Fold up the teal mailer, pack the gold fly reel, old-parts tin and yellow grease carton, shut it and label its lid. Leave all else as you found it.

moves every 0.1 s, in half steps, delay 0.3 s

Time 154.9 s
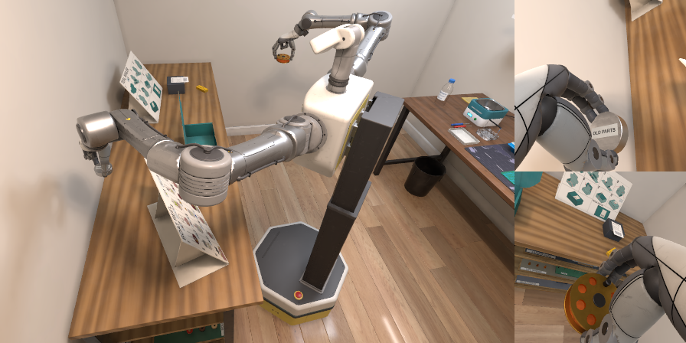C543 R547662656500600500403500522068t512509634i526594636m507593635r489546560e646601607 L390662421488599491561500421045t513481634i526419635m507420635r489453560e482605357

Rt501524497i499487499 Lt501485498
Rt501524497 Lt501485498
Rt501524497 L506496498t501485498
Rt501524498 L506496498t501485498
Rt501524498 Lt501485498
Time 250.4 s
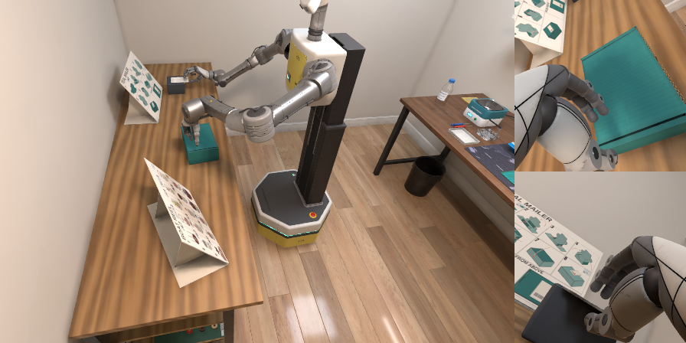C543 R395735718414547480454412491027t515529634i525573636m507573635r489543571e523688723 L439719531508599487548485413045t514480634i526419635m507419635r489457571e512644462

Rt500503501i500494500m500495500
Rt500503501i500494500m500495500
Rt501504500i500493500m500495500
Rt501506500i500493500m500495500
Rt501506500m500495500
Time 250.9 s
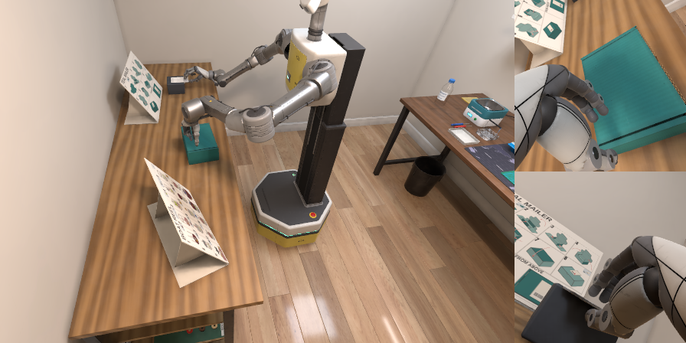C543 R395735718414547480454412491015t516534634i525564636m507566635r489543571e523688723 L439719531508599488548485413045t514480634i526419635m507419635r489457571e512644462

Rt501505500i500496499m500494500
Rt501507500i500497499
Rt501506498i499494498m500498498
Rt502515495i498491497m499495496r500500497
Rt502521491i496487495m499490494
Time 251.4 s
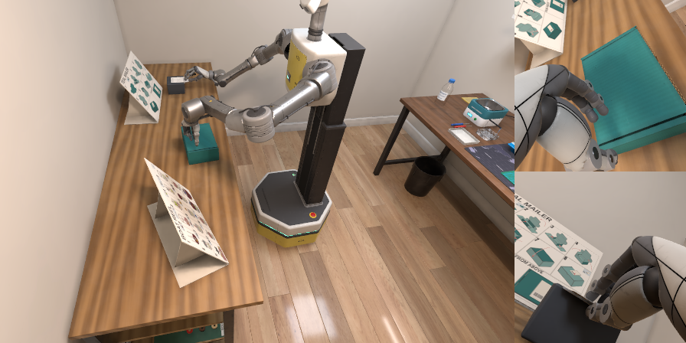C543 R395735718414547480454412491002t517540635i526557637m507558636r489543571e523688723 L439719531508599488548485413045t514480634i526419635m507419635r489457571e512644462

Rt502521491i496486495m499490495r500500497
Rt502520491r500500497
R503498497t502520492r500500497
R501486497t502520492r500500497
R504470498t502520492m499492496r500501497e506480515
